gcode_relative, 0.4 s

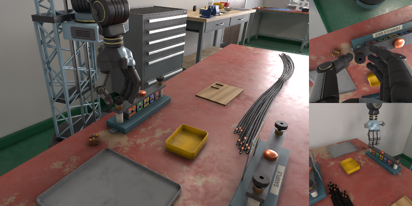R 466 -475 122, 2 3 -100, 57 82 4, 43, tips 0 -34 176, 30 32 178, 0 32 178, -30 31 178. Camera 812 -1107 477, -29 84 -47, 94 34 3

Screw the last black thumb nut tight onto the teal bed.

G91 G1 X-0.1 Y-0.1 Z-0.6 A-0.1 B0.2 C42.4 S34.4
M100 (thumb) 0.0 4.8 0.0
M100 (index) 0.0 -5.3 -0.1
M100 (middle) 0.0 -5.6 0.1
M100 (ring) 0.0 -4.6 0.4
